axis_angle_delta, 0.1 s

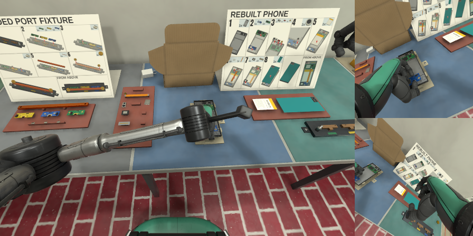R 434 -357 291, -1 0 -100, 98 17 -1, 24, tips 17 20 106, 16 73 108, 6 44 74, -10 40 66, -21 39 59. L 427 -110 45, -2 -33 -94, -100 -4 4, 7, tips 17 -31 106, 18 -63 108, 6 -44 68, -10 -41 61, -21 -40 55. Base. Head 0 45. Camera 140 0 493, 60 0 -80, 0 -100 0

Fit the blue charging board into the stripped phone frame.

right position: 0.0 0.0 0.0; gripper: 2.4; thumb: 0.0 0.0 0.0; index: 0.0 0.1 0.0; middle: 0.0 0.0 0.0; ring: 0.0 0.0 0.0; little: 0.0 0.0 0.0
left position: 0.0 0.0 -0.3; rotation: 0.19 -0.79 0.58 0.1; gripper: 0.6; thumb: 0.0 -0.1 -0.1; index: 0.0 0.3 -0.1; middle: 0.0 0.0 0.1; ring: 0.0 0.0 0.1; little: 0.0 0.0 0.0
base: 0.0 0.0 0.0
head: 0.0 -0.1
